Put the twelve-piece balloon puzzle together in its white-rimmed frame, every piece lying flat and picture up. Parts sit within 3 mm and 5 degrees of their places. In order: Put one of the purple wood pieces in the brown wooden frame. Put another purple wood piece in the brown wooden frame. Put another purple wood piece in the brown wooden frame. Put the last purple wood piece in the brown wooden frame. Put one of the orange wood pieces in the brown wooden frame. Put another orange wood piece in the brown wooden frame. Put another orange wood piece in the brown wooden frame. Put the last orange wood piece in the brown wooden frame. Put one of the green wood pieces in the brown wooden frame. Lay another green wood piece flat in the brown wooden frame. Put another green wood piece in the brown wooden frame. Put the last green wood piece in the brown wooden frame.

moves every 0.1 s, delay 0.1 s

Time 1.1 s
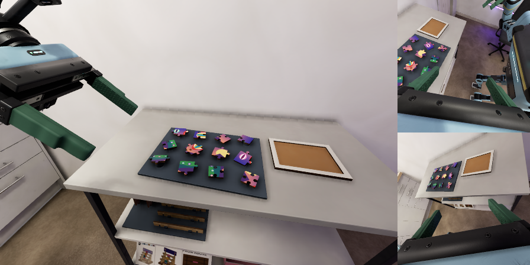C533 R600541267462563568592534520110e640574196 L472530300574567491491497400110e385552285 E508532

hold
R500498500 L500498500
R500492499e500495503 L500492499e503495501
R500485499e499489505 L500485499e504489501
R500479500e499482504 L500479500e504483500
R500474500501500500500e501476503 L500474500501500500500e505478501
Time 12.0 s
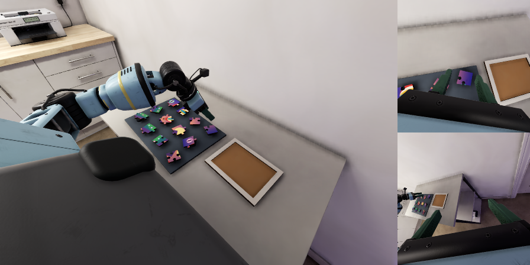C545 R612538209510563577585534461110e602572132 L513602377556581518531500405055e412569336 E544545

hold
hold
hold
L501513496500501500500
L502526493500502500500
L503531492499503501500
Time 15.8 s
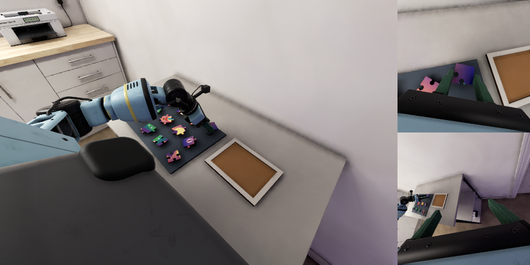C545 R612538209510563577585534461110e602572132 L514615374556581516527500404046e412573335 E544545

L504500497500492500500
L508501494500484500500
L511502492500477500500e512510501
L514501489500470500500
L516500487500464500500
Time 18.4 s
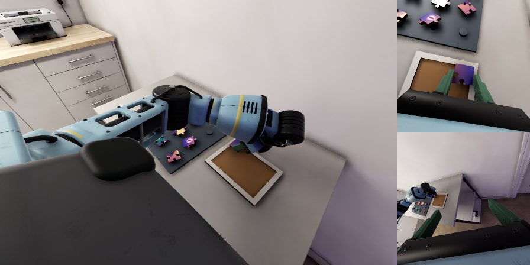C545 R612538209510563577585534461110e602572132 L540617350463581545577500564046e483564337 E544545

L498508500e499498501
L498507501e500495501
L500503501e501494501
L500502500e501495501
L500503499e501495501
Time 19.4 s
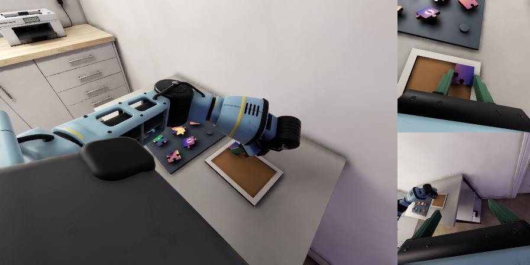C545 R612538209510563577585534461110e602572132 L539622350463581545577500564046e484561337 E544545

hold
L500500500500500500510
L500500500500500500505
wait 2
L500499500
L500495500
L499492501500500500467e500490502
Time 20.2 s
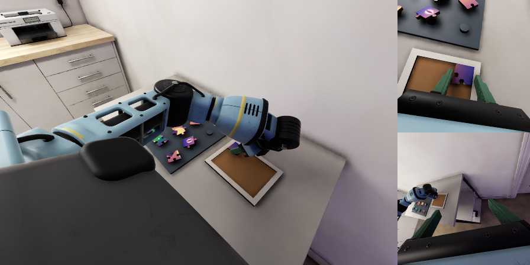C545 R612538209510563577585534461110e602572132 L539622350463581545577500564051e484561337 E544545

L496494504
L494497507
L495502506
L499504503
L500506500
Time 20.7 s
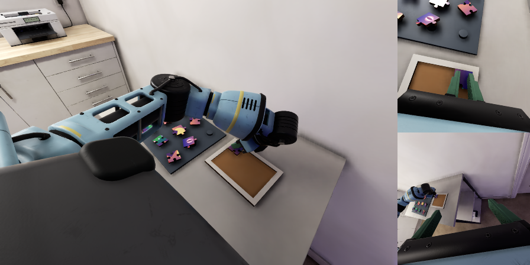C545 R612538210510563577585534461110e602572132 L537620353463581545577500564018e483559339 E544545

L500506499
hold
hold
hold
L502494498499500500536
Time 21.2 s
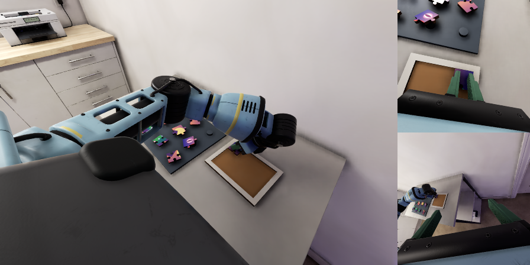C545 R612538210510563577585534461110e602572132 L537622353463581545577500564018e483559339 E544545

L504487496e504489501
L503488497e503489501
hold
hold
hold
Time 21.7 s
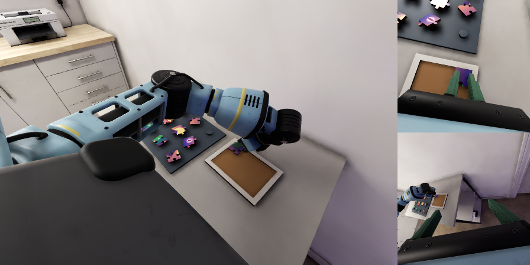C545 R612538209510563577585534461110e602572132 L538618351463581545577500564042e484556339 E544545

hold
hold
hold
L498496502501501500500
L494492506501503500500e493487505
L486489516500508500500e482479510
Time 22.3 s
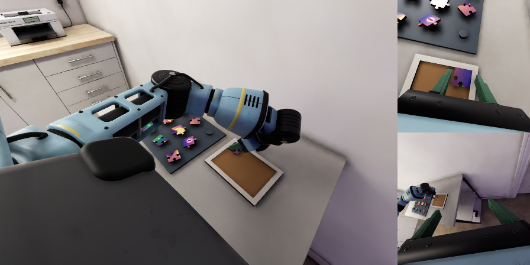C545 R612538209510563577585534461110e602572132 L537616352464581546578500563054e482554340 E544545

L476488525500514500500e466480515
L467490534500519500500
L461493540500522500500
L459494543501524500500
L459495543501524500500
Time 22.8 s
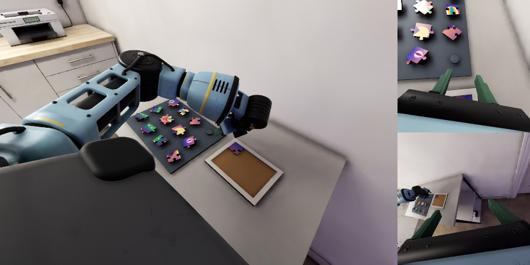C545 R612538209510563577585534461110e602572132 L519611372483581556595500530054e455546348 E544545

L459496543501524500500
L458497544501524500500
L458499543501524500500
L458499543501525500500
L458500543501525500500
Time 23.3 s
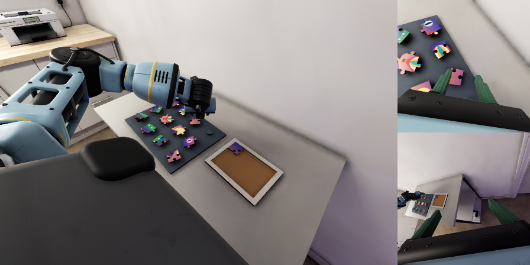C545 R612538209510563577585534461110e602572132 L499610393507580559599500489054e420545343 E544545

L459501542501524500500
L463503538501522499500
L467504533501520499500
L470505530501518500500
L473506528501516500500e497499499
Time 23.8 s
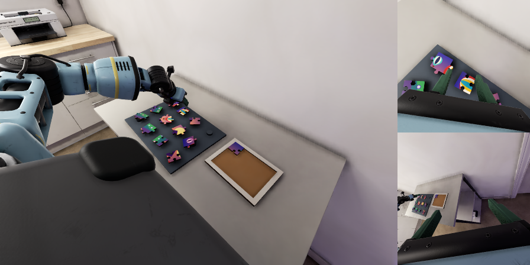C545 R612538209510563577585534461110e602572132 L477612416532579552585499447054e405546337 E544545

L477508523501513500500
L486508515501509500500
L493509507500505500500
L498506503
L499503501
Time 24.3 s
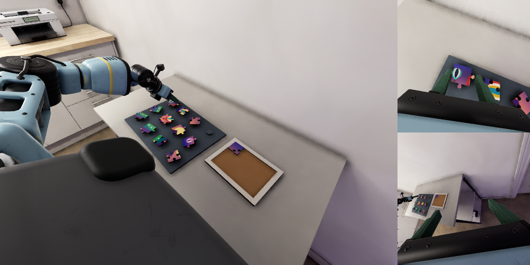C545 R611537209510563577585534461110e602572131 L470615423540579547577499436054e406547337 E544545

L500502500
hold
hold
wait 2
L500503500
L499506500500499500500
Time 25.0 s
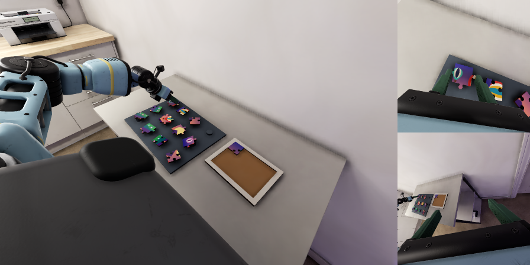C545 R611538209510563577585534461110e602572132 L470617423540579547577500436054e407547338 E544545

L499507500
L500506500
L500504500
hold
hold
